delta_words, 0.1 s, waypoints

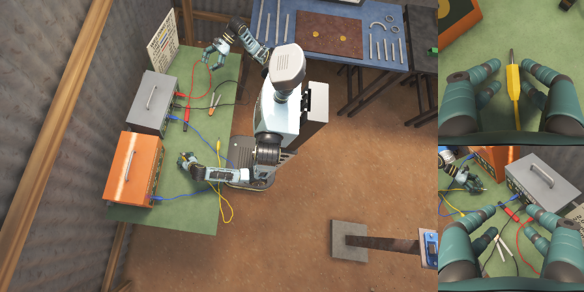R 1 1047 764, -59 60 -53, -67 0 74, 40, tips 19 -28 131, 19 28 131, -19 28 131, -19 -28 131. L -128 1376 363, -40 75 52, 79 -1 62, 27, tips 19 21 131, 19 -21 131, -19 -23 131, -19 23 131. Base. Camera 2204, 5 95 31, 100 -5 0

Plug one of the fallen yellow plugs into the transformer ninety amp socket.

R near 1 open 1t500500500i500500500m500500500r500500500 L right 3 near 3 tipaway 3 ccw 1 tipleft 3 close 13t500493498i500511497m500511497r500489497 B501500500
